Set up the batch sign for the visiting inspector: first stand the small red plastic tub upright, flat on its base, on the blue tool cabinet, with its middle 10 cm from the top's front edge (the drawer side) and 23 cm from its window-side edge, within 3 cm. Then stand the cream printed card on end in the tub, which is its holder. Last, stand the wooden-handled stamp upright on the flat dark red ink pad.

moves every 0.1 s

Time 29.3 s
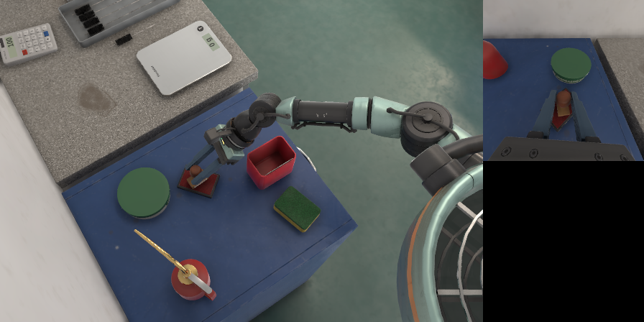C567 R471741343435570472461500592028e581675338

R500501500500500499522
hold
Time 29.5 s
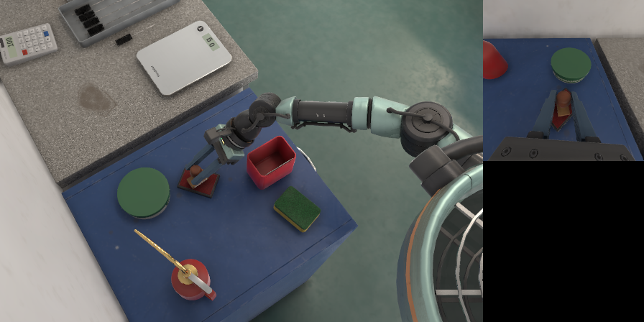C567 R471741343435571472461500592033e581675338

hold
hold
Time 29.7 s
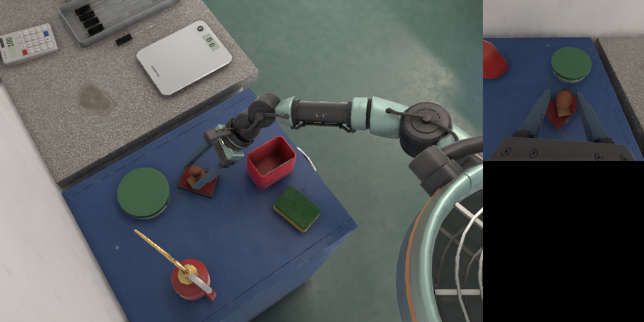C567 R471741343435571472461501592050e581675338

R501498501
R506493503
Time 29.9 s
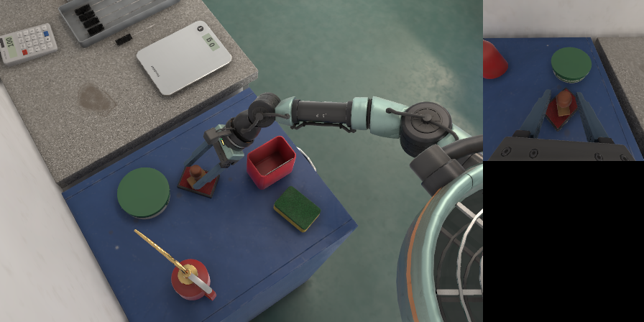C567 R471741343435571472461500592050e581675338

R513486506
R519475508
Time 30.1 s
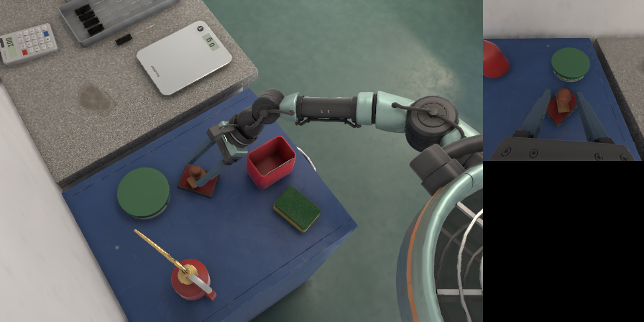C567 R473738344435571472461500592050e584672341

R522465509
R521461509500500500500
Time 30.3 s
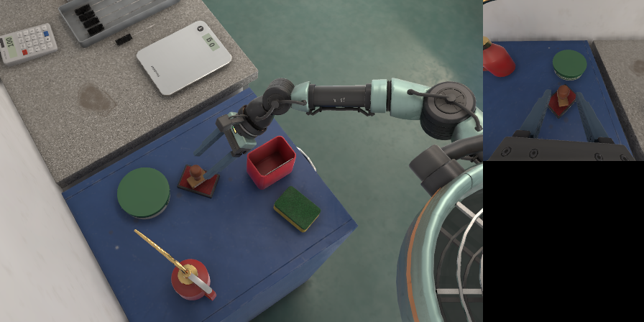C567 R478730346435571473461500592050e590667345

R517461507500500500530
R512469505
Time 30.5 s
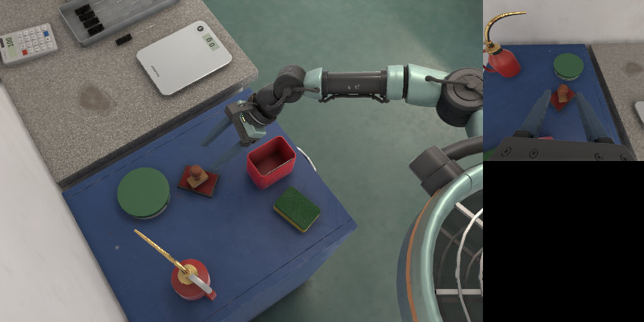C567 R482721348435571473461500592050e595661347

R508479503
R504490502e504491501
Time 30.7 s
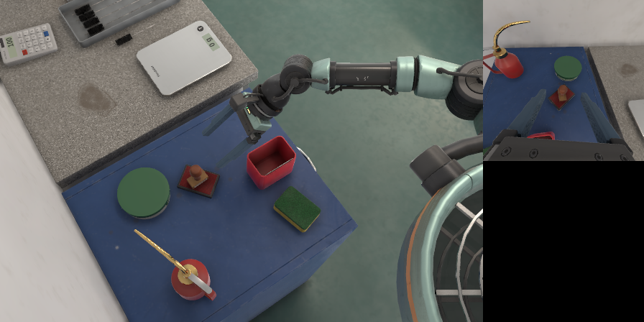C567 R484717349435571473461500592078e598658348

hold
hold
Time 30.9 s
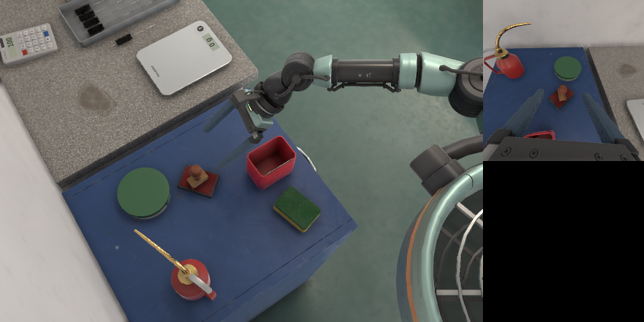C567 R485716349435571473461500592080e598657348

hold
hold
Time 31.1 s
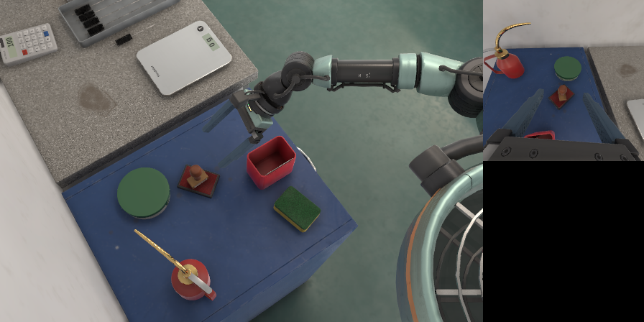C567 R485716349435571473461500592080e598657348

hold
hold
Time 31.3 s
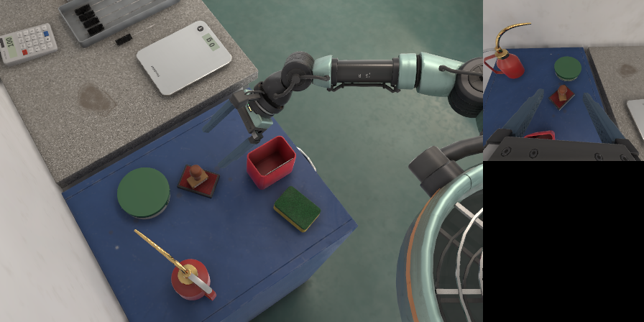C567 R485716349435571473461500592080e598657348

hold
hold
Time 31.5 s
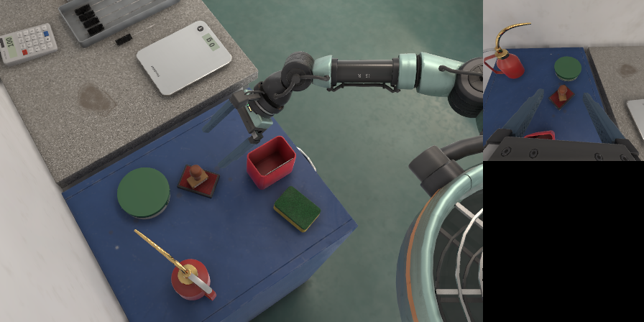C567 R485716349435571473461500592080e598657348

hold
hold
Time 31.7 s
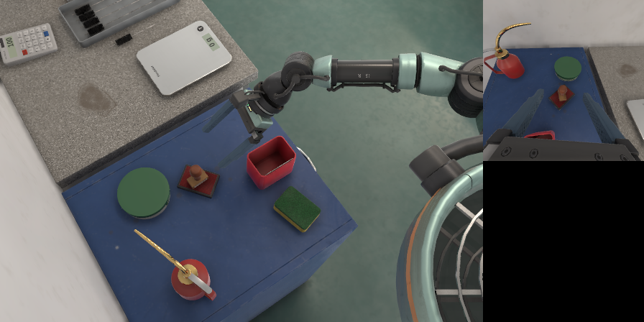C567 R485716349435571473461500592080e598657348

done
